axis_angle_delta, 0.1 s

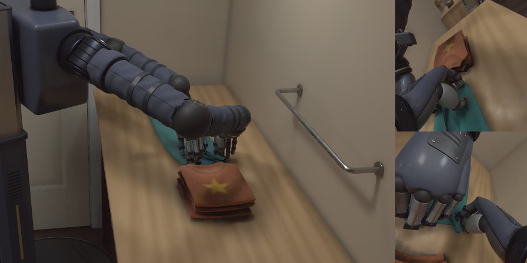R 457 -346 23, 1 2 -100, 53 85 2, 0, tips 13 57 117, 22 51 124, 3 58 127, -13 48 122, -28 51 109. L 351 -301 37, -1 -2 -100, 24 97 -2, 34, tips 15 -23 125, 21 -71 125, 4 -72 125, -13 -72 122, -27 -74 109. Camera -617 -1355 864, 62 64 -46, 75 -66 7

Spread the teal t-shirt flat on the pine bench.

right position: 0.0 0.0 0.0; thumb: 0.7 2.1 -1.5; index: -0.3 -1.8 -1.0; middle: 0.2 -1.7 -0.9; ring: 0.0 0.0 0.0; little: 0.0 0.0 0.0
left position: 0.1 -0.1 -0.5; rotation: 0.05 -0.31 0.95 1.6; gripper: 3.4; thumb: 0.0 0.1 0.0; index: 0.0 -0.1 0.0; middle: 0.0 0.0 0.0; ring: 0.0 0.0 0.0; little: 0.0 0.0 0.0
